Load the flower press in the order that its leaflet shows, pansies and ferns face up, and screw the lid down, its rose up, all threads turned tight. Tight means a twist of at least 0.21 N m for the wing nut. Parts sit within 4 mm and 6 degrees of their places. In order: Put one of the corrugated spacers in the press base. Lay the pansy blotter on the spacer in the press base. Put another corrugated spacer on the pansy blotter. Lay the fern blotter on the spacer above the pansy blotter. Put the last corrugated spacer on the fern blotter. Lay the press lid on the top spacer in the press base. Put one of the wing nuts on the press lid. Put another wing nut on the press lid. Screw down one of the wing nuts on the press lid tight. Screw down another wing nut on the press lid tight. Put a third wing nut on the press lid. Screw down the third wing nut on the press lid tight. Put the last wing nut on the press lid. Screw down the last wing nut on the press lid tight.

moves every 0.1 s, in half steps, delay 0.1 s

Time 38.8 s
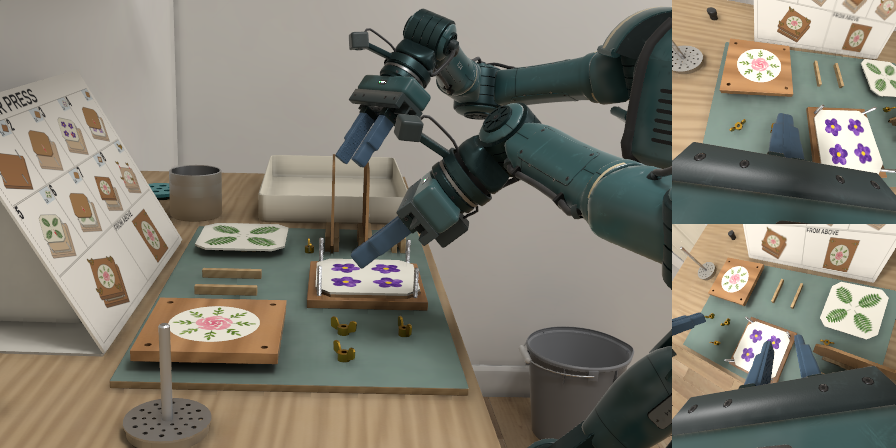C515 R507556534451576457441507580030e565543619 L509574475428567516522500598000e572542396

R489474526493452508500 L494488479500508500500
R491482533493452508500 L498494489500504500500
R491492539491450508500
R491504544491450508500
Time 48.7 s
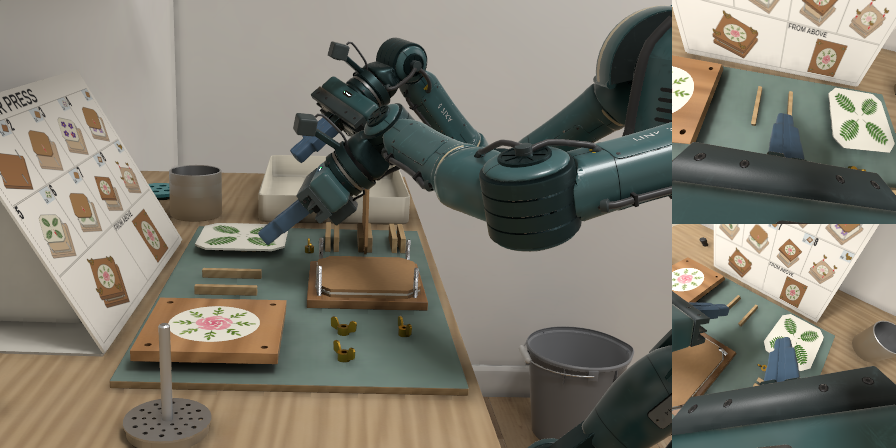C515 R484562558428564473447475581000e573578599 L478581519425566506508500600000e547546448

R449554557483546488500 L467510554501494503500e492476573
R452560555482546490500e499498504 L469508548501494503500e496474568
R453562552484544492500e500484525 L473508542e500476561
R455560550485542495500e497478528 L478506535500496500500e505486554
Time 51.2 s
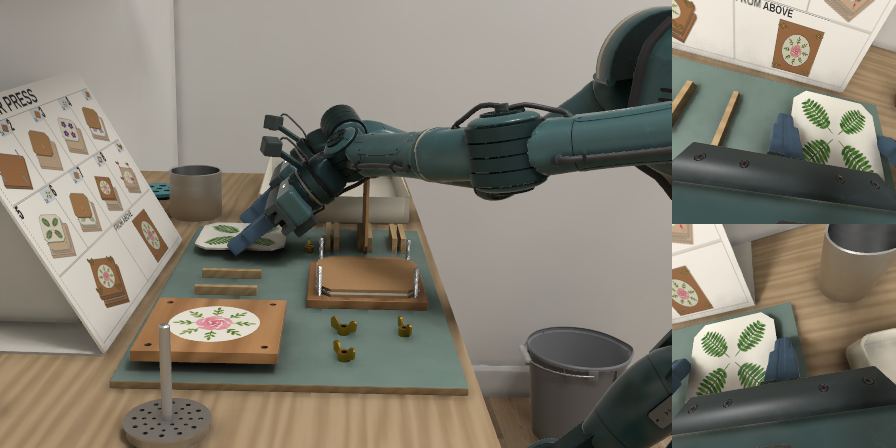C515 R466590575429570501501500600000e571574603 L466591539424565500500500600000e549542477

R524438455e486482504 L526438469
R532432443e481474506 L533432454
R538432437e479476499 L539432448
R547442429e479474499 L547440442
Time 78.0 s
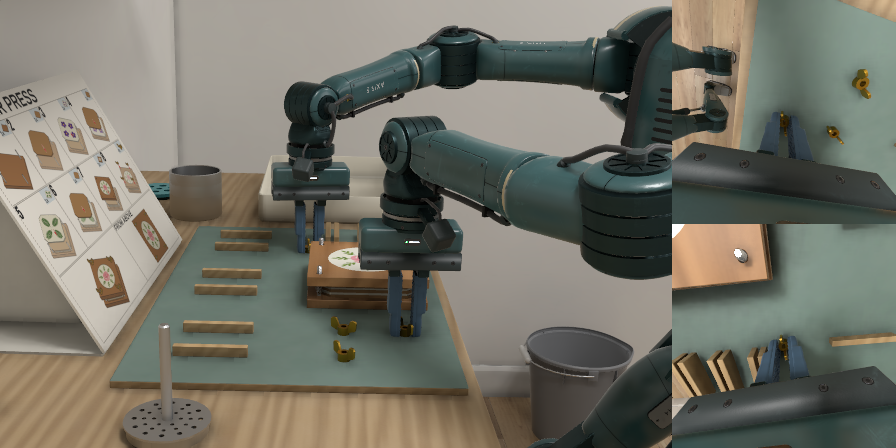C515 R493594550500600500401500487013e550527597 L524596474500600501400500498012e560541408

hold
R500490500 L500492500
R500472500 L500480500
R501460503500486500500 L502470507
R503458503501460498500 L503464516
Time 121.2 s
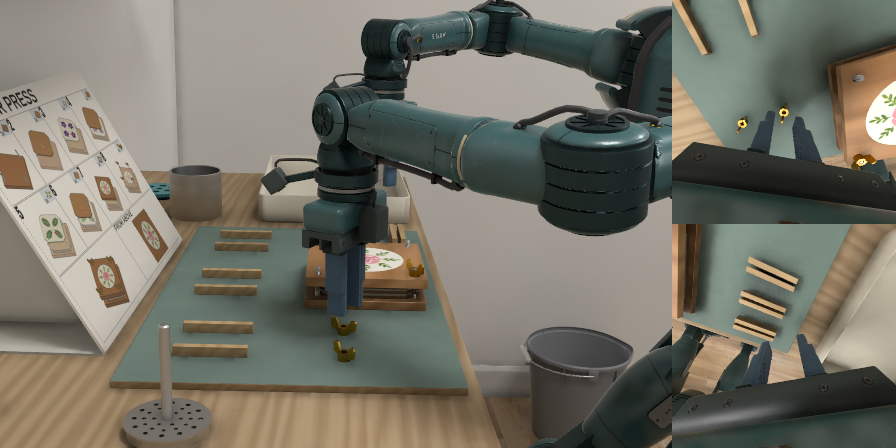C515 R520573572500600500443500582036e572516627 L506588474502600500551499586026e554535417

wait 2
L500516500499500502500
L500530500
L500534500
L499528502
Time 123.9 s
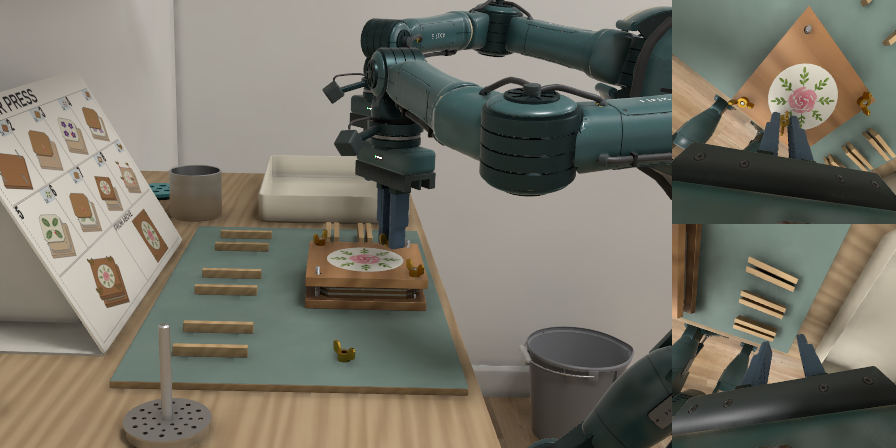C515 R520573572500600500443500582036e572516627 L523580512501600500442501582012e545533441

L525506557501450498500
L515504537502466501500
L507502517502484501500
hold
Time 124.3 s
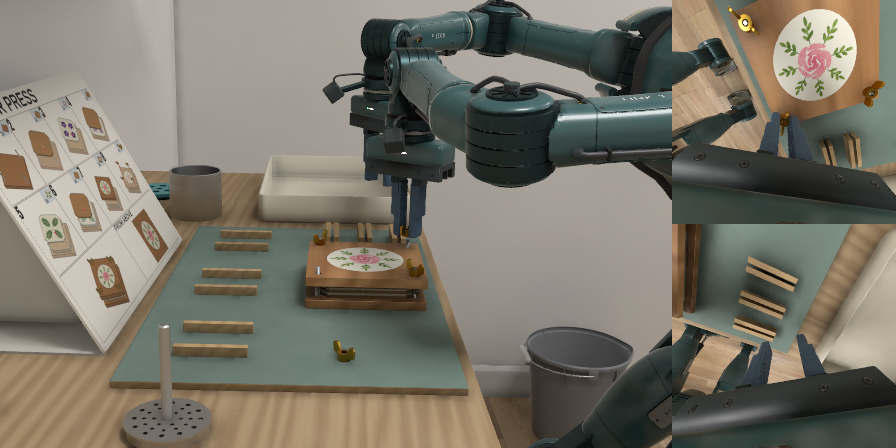C515 R520573572500600500443500582036e572516627 L528581525501600500415501553012e544534452

hold
hold
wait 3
L500504500
L500508500500502500500
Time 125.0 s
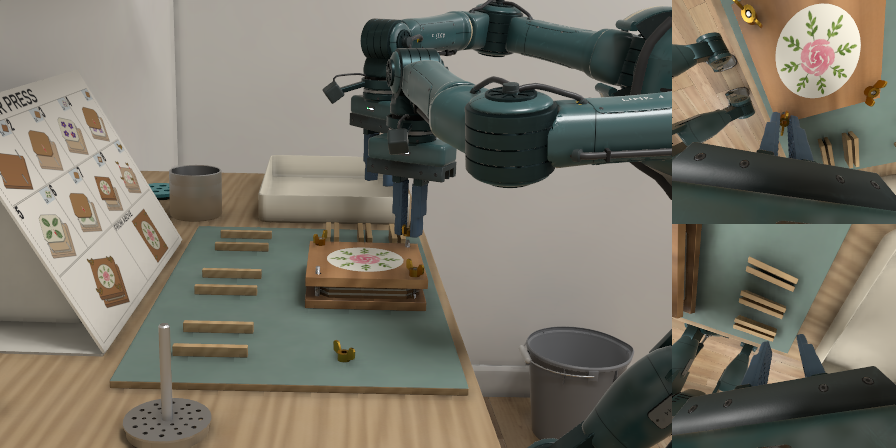C515 R520573572500600500443500582036e572516627 L529581526501600500415501552012e544534452

L500508500500522500500
L500506500500544500500
L500504500500568500500
L500502500500584500500
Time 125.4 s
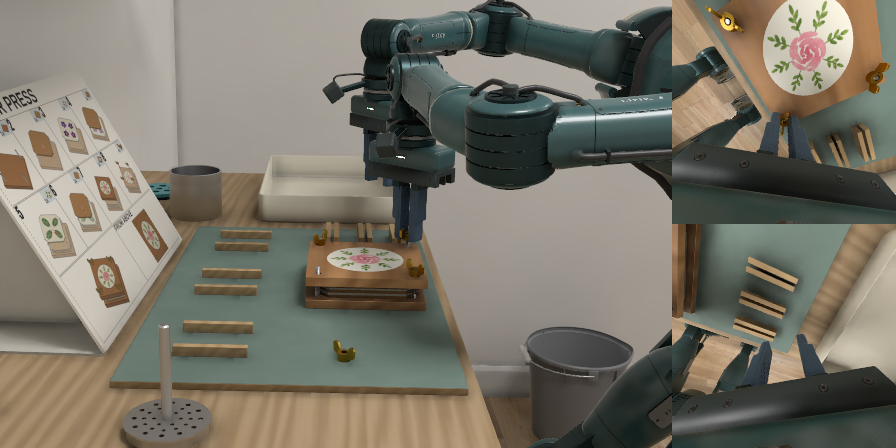C515 R520573572500600500443500582036e572516627 L529583526502600500429501571012e544534452

L500502500500594500500
L500502500500600500500
L498504499500604500500
L499504497500606500500
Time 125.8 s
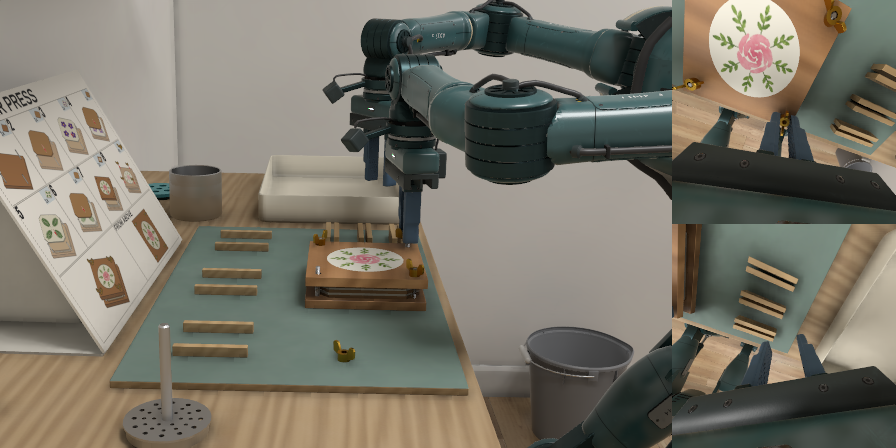C515 R520573572500600500443500582036e572516627 L529583526502600499505501600012e544533453

L500504500500604500500
L500504500500604500500
L498504499500604500500
L498502499500604500500
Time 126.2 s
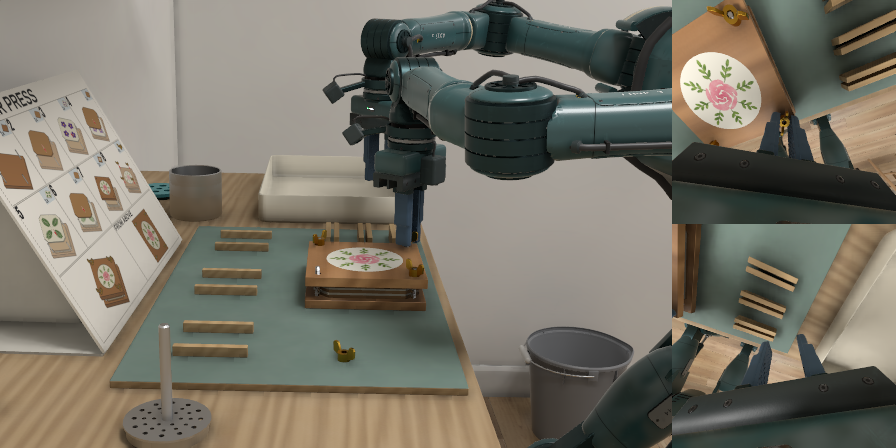C515 R520573572500600500443500582036e572516627 L529584526501600498575500566012e544532453

L498500499500604500500
L498502499500604500500
L500502500500604500500
L500502500501598498500
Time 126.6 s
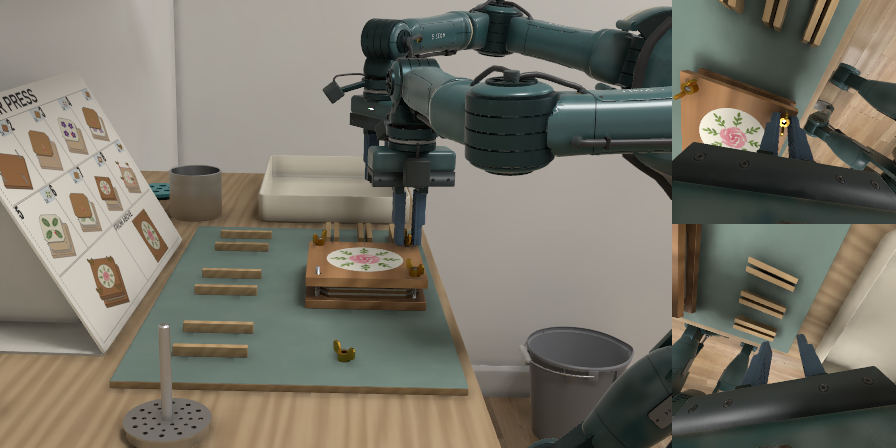C515 R520573572500600500443500582036e572516627 L528584526500600498600500502012e544531453

L500502500501562498500
hold
hold
L500500500500500500500
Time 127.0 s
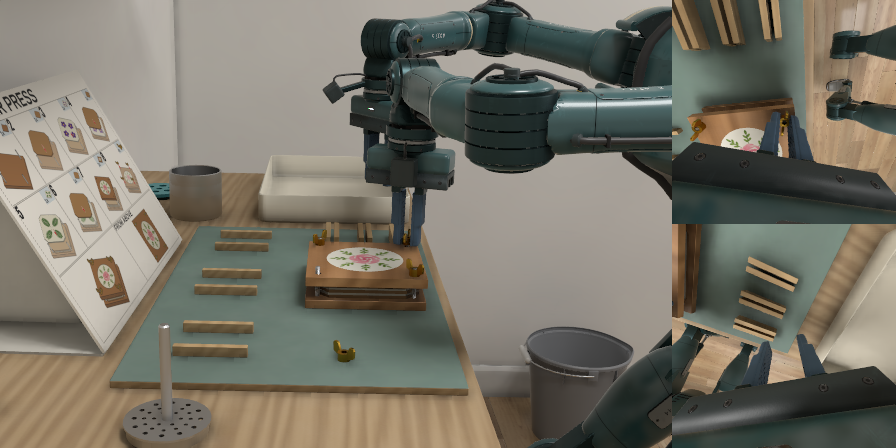C515 R520573572500600500443500582036e572516627 L528584526500600499594499466012e544531453

L500502500500500500521
hold
hold
hold
hold
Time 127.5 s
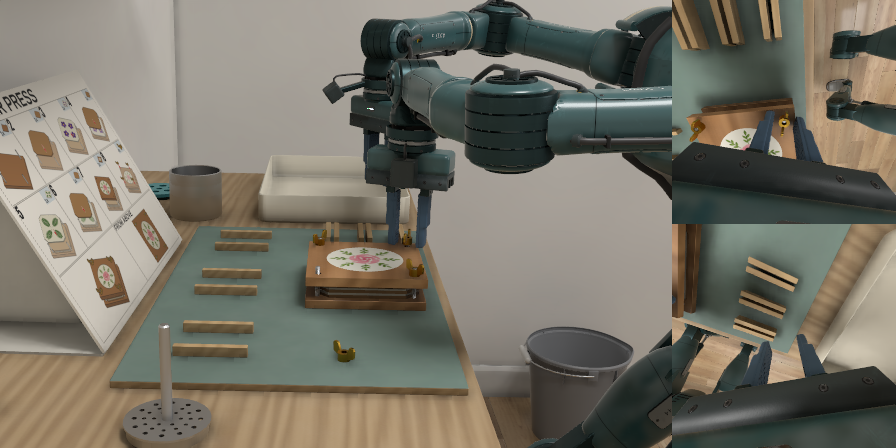C515 R520573572500600500443500582036e572516627 L528585526500600499594499466032e544531453

hold
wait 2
R501498490500496500492 L500482500500500500492
R504496476500492500500 L500466494
R508492465500486500500 L490464467500488500500
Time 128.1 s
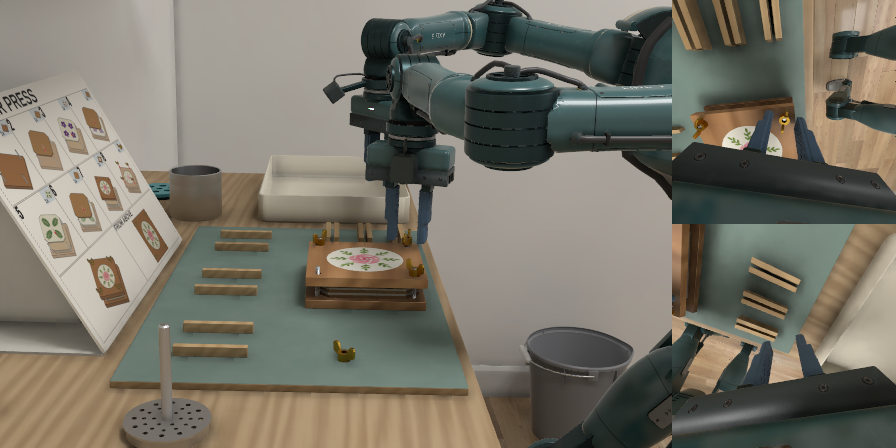C515 R520573570500600500442500581029e571516626 L528582525500600499594499466026e544530453

R509492456500482500500e480486478 L480470436500472500500
R509494444500480500500 L471484410501460498500
R509494436500476500500 L467496394501454498500
R510496427500472500500 L464504388500452500500
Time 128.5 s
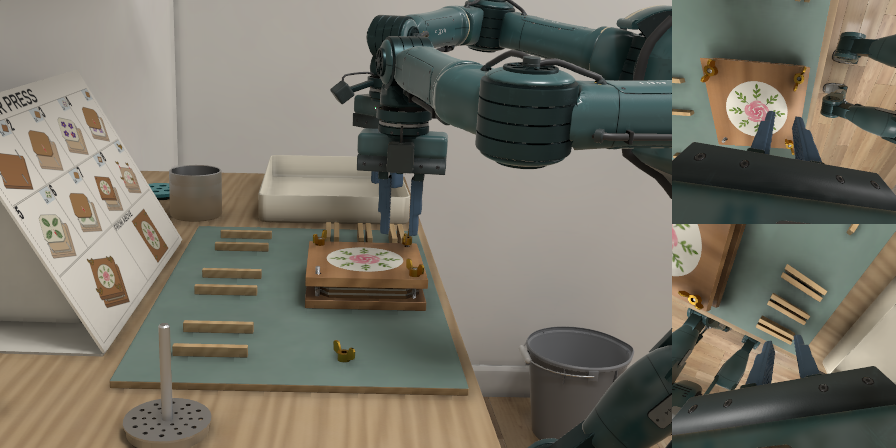C515 R522571560500600500431500572028e567514622 L523577510501600499599499489025e545527441

R511500424500472500500 L466508389500454500500
R514508422500472500500 L466514389500452500500
R512514426498472499500 L465520391500454500500
R511518432498474499500 L467526394498454499500
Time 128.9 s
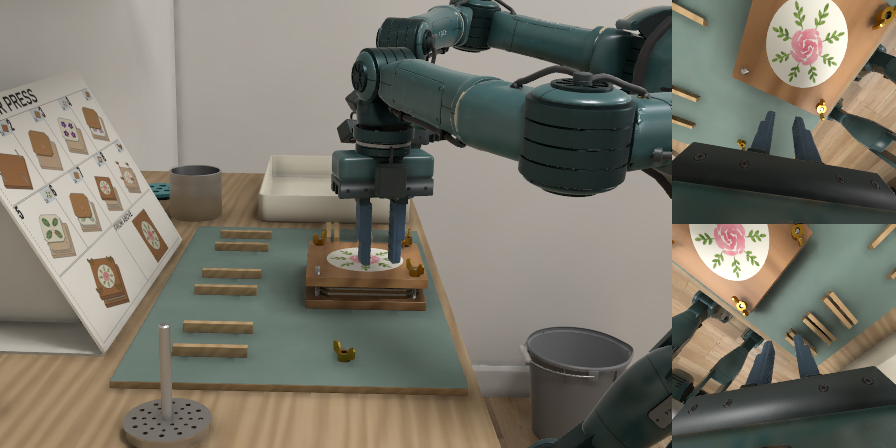C515 R525572543500600500417500555028e559513612 L516579485501600500597499525025e551528422

R509518437500476500500 L469528399498456499500
R509518448500480500500 L470530407500462500500
R506516458500484500500e484498465 L473528419500466500500
R505514468500488500500e488500473 L482522441498474499500
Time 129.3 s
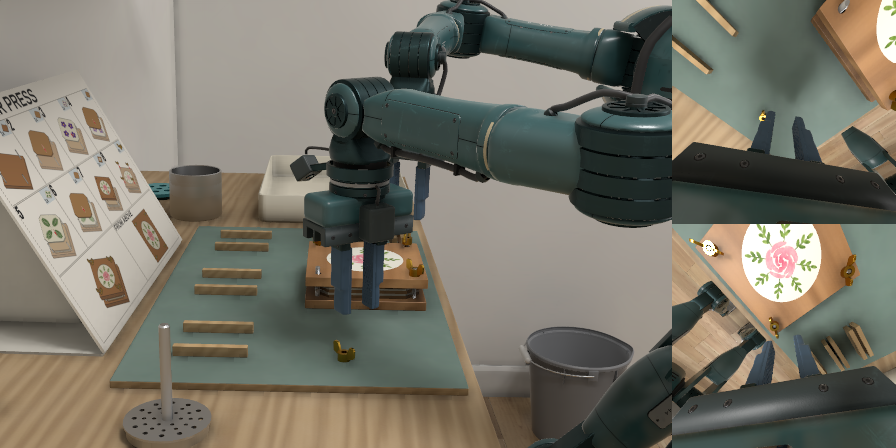C515 R527576530500600500408500540028e552515601 L509586464502600500584499554025e558531409

R504510476500490500500e491506482 L488514462499484502500
R502506488e496502492 L493506483499492502500
hold
L500500500
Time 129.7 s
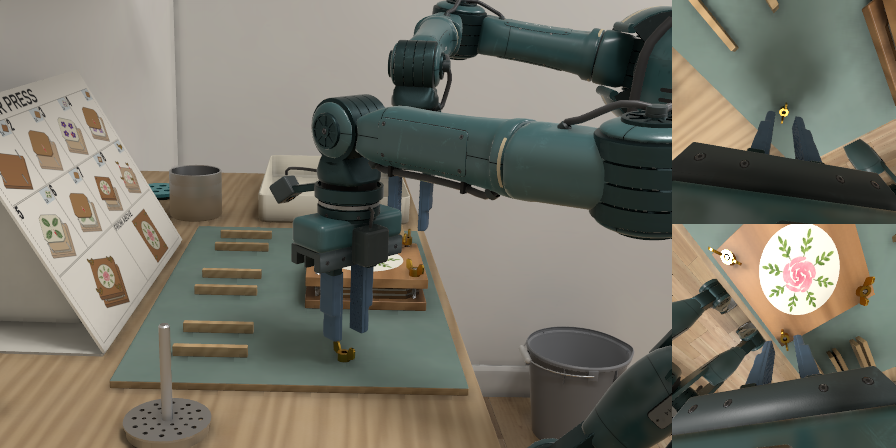C515 R528578526500600500406500535028e550515596 L506588457501600500577499563025e561532406

hold
hold
R499510502498496499500 L500514500500502500500
R497520501498492499500 L499530502
R497526501 L499536502
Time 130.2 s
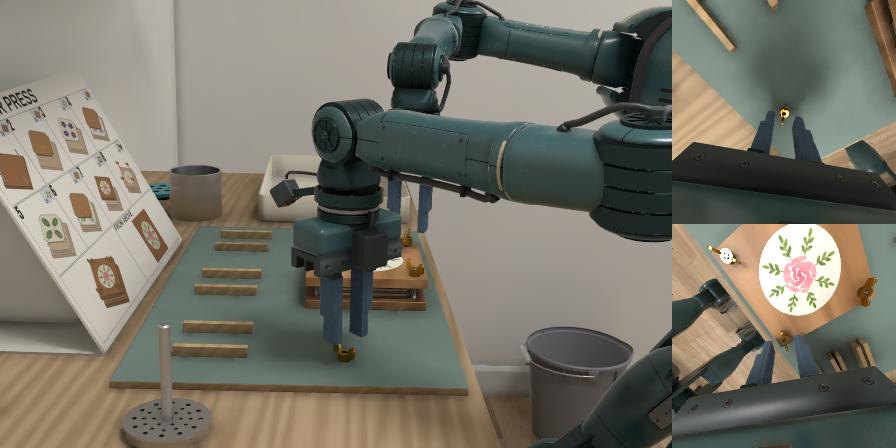C515 R528579526500600499406501533028e550516597 L506590457501600500578499563025e561533406

R500524500 L500532500
R500514500 L501518498
hold
L500500500
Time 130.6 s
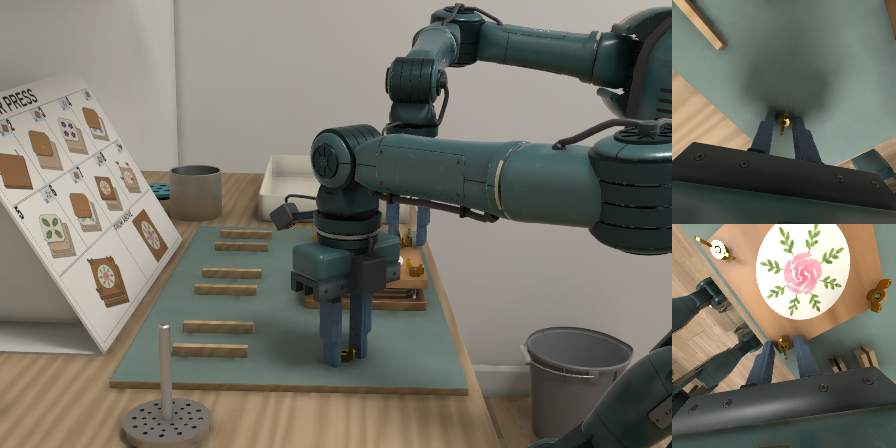C515 R527583526501600500405501532028e550518597 L506596457501600500578499563025e561536406

hold
R500500500500500500472 L500500500500500500474
hold
hold
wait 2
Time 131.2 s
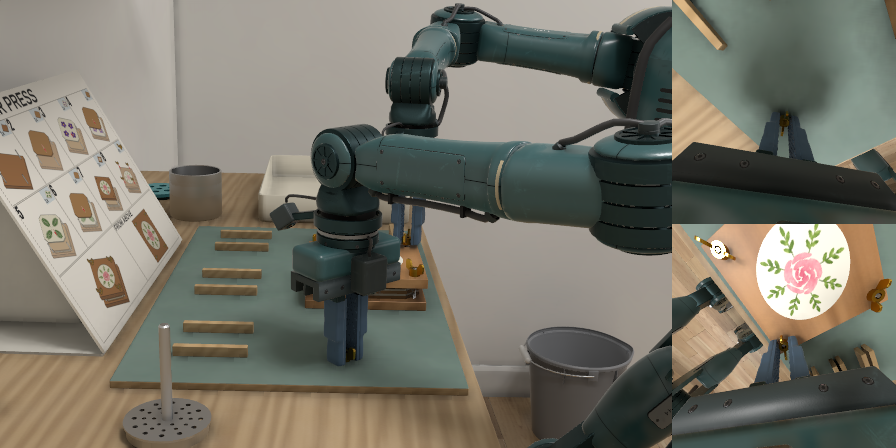C515 R527583526501600500405501532013e550518597 L506596457501600500578499563013e561536406

hold
L500498500
L500482500
L499466502500494500500
L497462514500468500500
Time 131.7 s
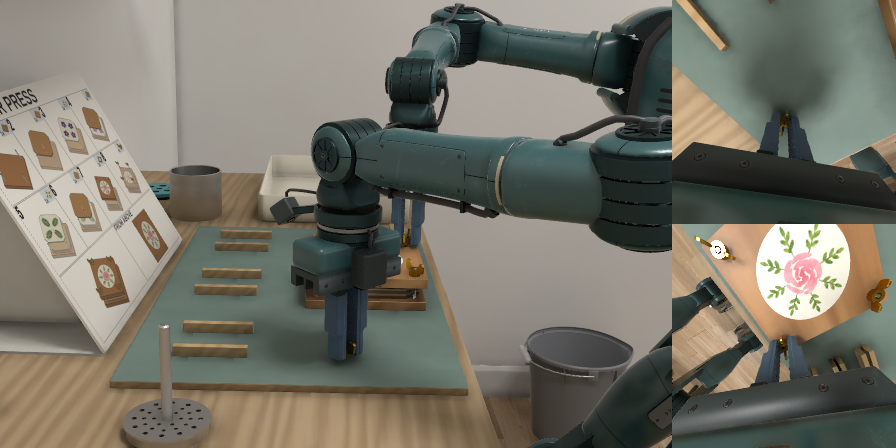C515 R527583526501600500405501532013e550518597 L506593457501600500578499563012e561535406

L496466530500440500500
L493470540500420500500
L491474544500410500500
L491476545500406500500
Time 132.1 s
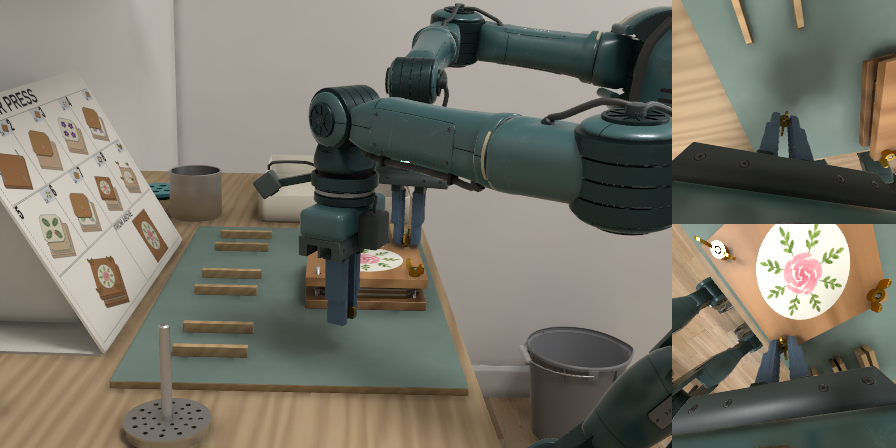C515 R527583526501600500405501532013e550518597 L505586463501600500539500592012e558533409

L490480547500406500500
L491484545500406500500
L491488545500404500500
L489490545500404500500
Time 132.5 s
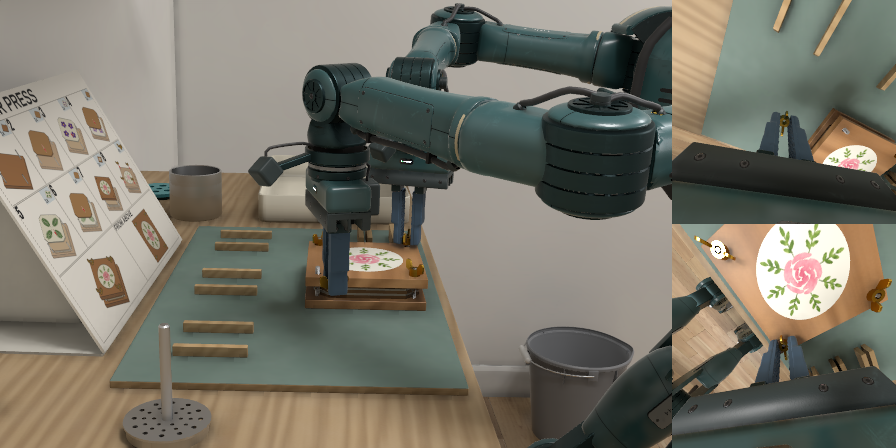C515 R527583526501600500405501532013e550518597 L503581475501600500460500592012e552532419

L489492545500406500500
L491494545500406500500e483494538
L491496545500404500500e485494537
L491500545500406500500e487500538
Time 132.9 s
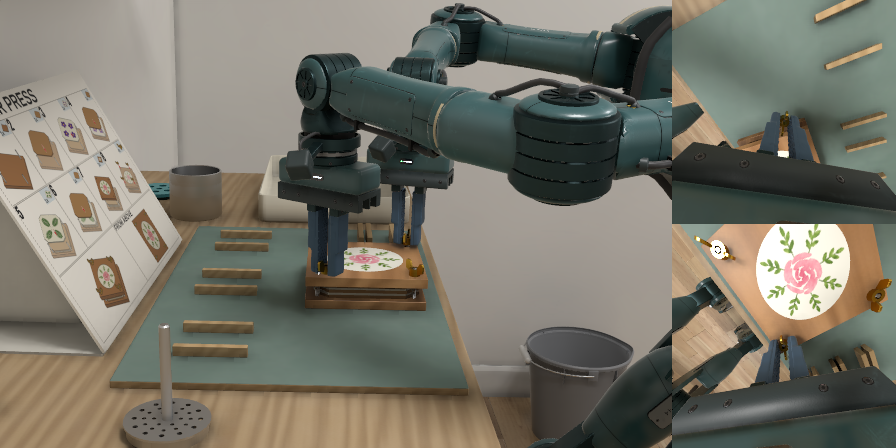C515 R527583526501600500405501532013e550518597 L501580485501600500409501541012e549531427

L491504545500408500500e486500542
L492506542500414500500
L492506535500424500500
L494504525500444500500
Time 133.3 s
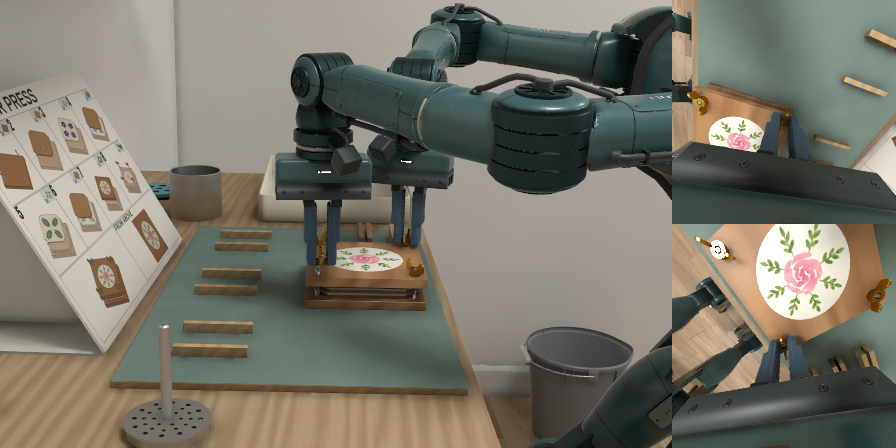C515 R527583526501600500405501532013e550518597 L499581493501600500401501484012e546531434

L497504516500464500500
L499502508500482500500
hold
hold
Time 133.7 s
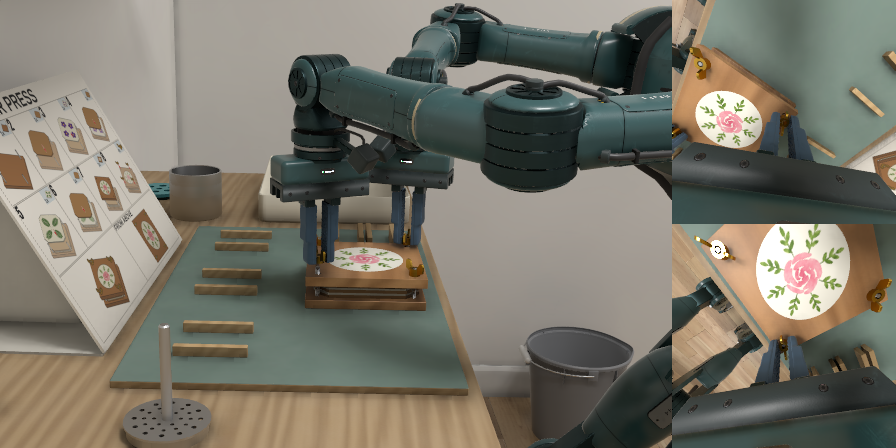C515 R527583526501600500405501532013e550518597 L498582496501600500408501462012e546531438

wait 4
L498504499
R500500500500506500500 L497506501500504500500
R500500500500544500500 L499506502500522500500
R500500500500586500500 L500504500500544500500
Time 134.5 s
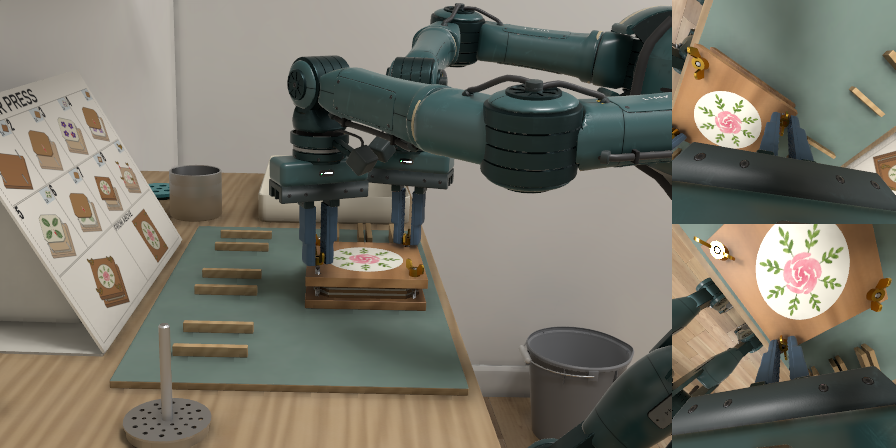C515 R527583526501600500406501533013e550518597 L498582496501600500407501463012e545532438

R500500500500602500500 L500504500500566500500
R500500500500606500500 L500504500500584500500
R500500500500606500500e501488498 L500502500500596500500
R500500500500606500500 L500502500500602500500
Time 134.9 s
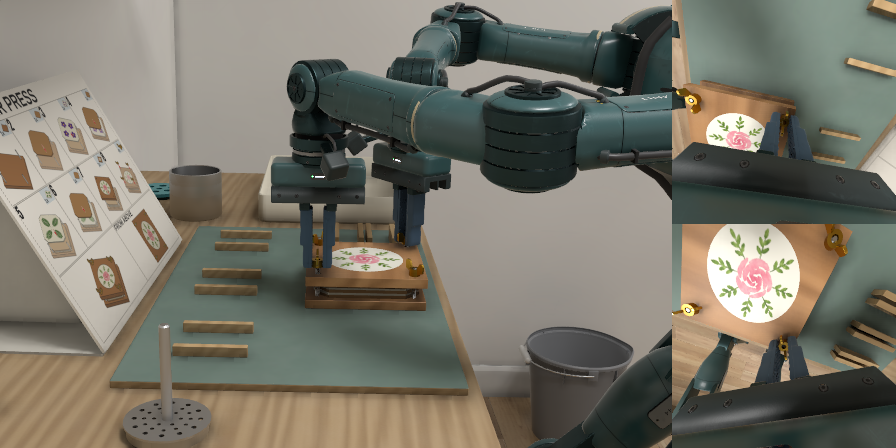C515 R527583526500600499460501592013e550517597 L498583496501600500402501519012e545531438

R500500500500606500500 L500504500500604500500
R499500502500606500500 L500504500500604500500
R499500502500608500500 L500506500500604500500
R499500502500608500500e500488494 L499506497499604502500
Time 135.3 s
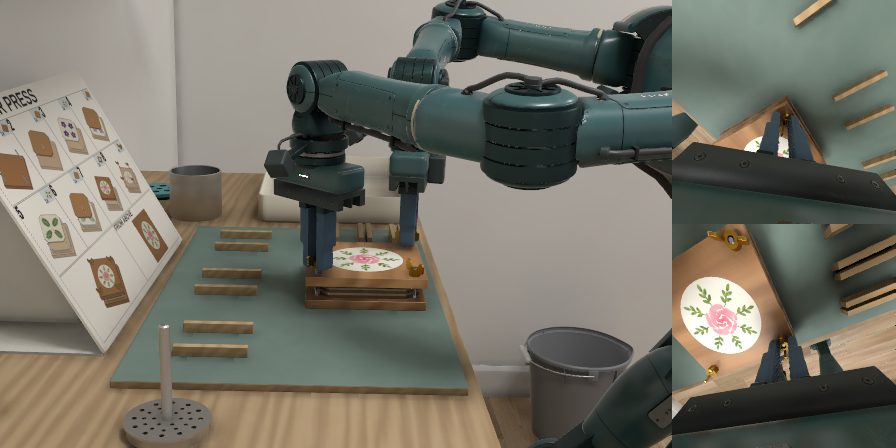C515 R527583526500600499539501592013e550516597 L498584497502600500445501583012e545531439

R499500502500606500500 L498504499501604503500
R499500502500604500500 L498502499500604500500
R501500503500606500500 L498500499500604500500
R502500501500598500500 L498502499500604500500
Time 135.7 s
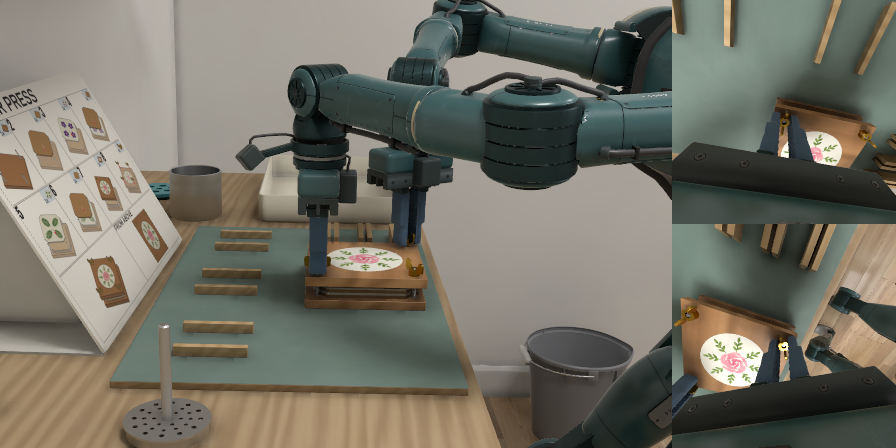C515 R527583526499600499590501544013e550514596 L498584497501600500511500599012e545531439

R502500501500560500500 L499502497500604500500
R502500501500522500500 L499502497500606500500
L499502497500606500500
L500502500500606500500
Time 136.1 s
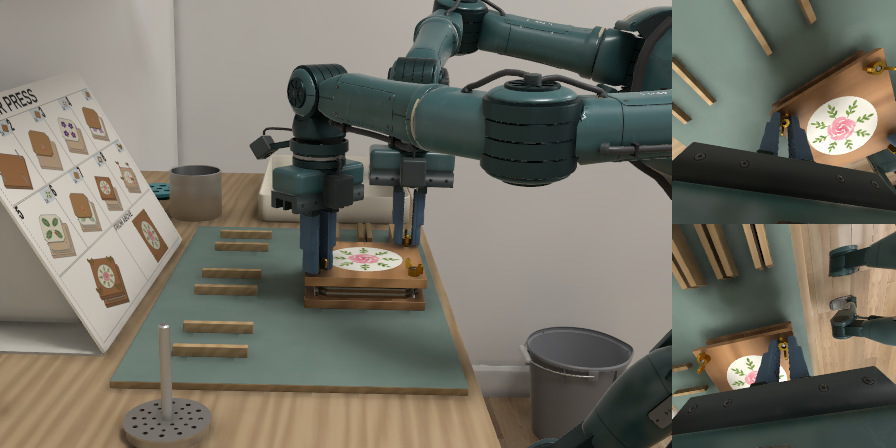C515 R527583526499600500600501498013e550513596 L498584497501600499579499561012e545530439

L500502500500606500500
L500502500500608500500
L500502500500608500500
L500502500500606500500
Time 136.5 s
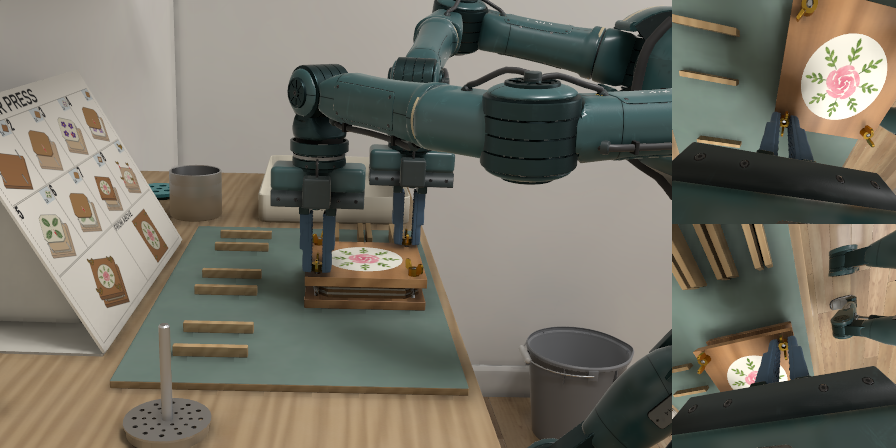C515 R527583526499600500600501498013e550513596 L498585496501600499599499484012e545530438

L501502498500608500500
L503502499500608500500
L501502498500606500500
L500502500501606498500
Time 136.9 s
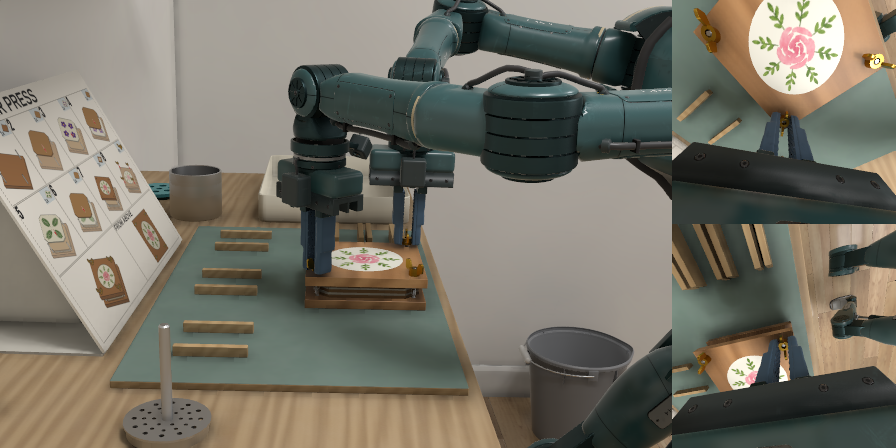C515 R527583526499600500600501498013e550513596 L498585496500600500555500417012e545529438

L500502500500608500500
L501502498500608500500
L501502498500608500500
L501502498500600500500
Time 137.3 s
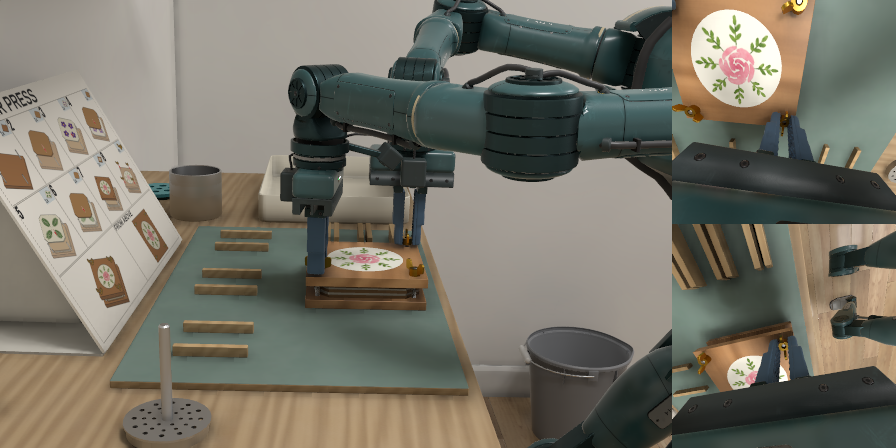C515 R527583526499600500600501498013e550513596 L498585497501600500477500403012e545529438

L501502498500562500500
hold
hold
hold
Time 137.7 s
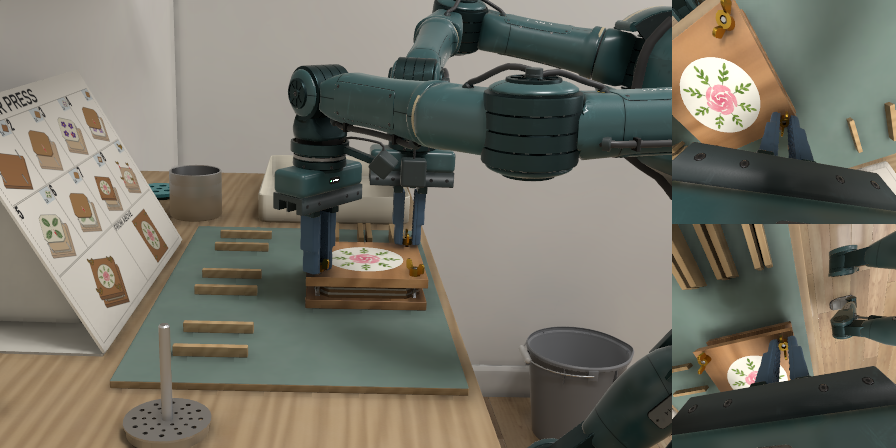C515 R527583526499600500600501498013e550513596 L498585497501600500434501425012e545529438

R500500500500500500537 L499502497500500500537
hold
L500500500
hold
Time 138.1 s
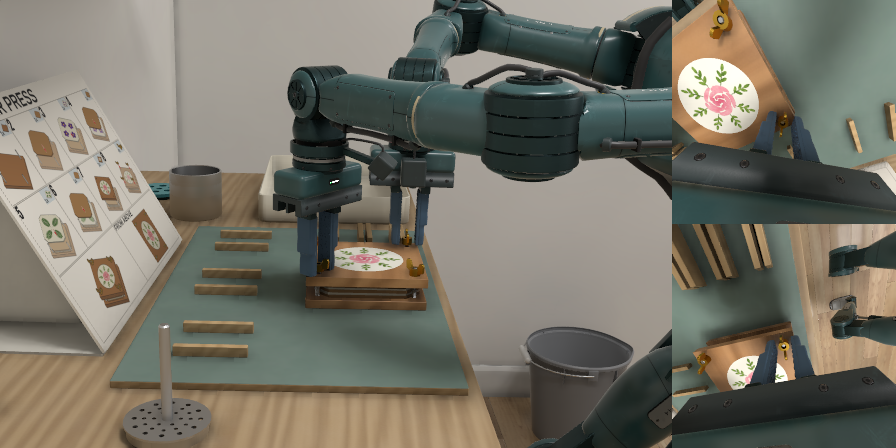C515 R527583526499600500600501498025e550513596 L498585496501600500434501425027e545529438

hold
R500500500
hold
hold
L500500500500474500500
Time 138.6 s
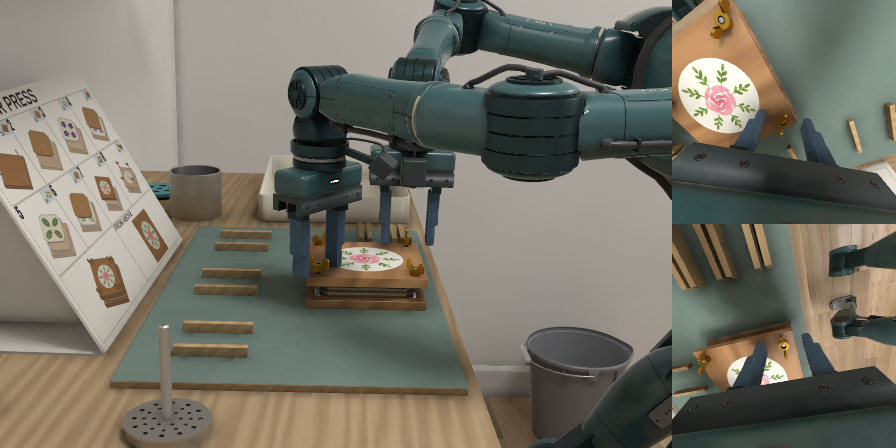C515 R527583526499600500600501498050e550513596 L498585496501600500434501425049e545529438

L500500500500430500500
R500500500500474500500 L500500500500402500500
R500500500500430500500 L500500500501394498500
R500500500502402501500e500500500 L500500500501392498500
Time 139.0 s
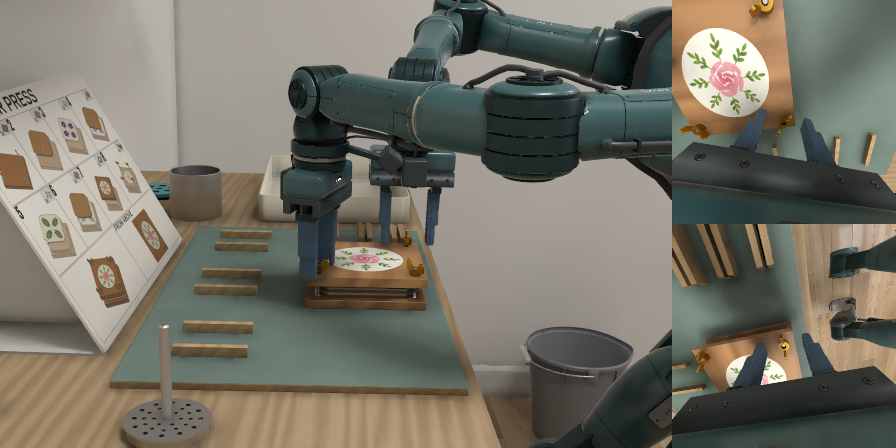C515 R527583526499600500600501506050e550513596 L498585496500600500474500404049e545529438

R500500500502394501500 L500500500500390500500
R500500500501392498500 L500500500500392500500
R500502500501392498500 L500500500501392498500
R500500500500392500500 L500500500501392498500
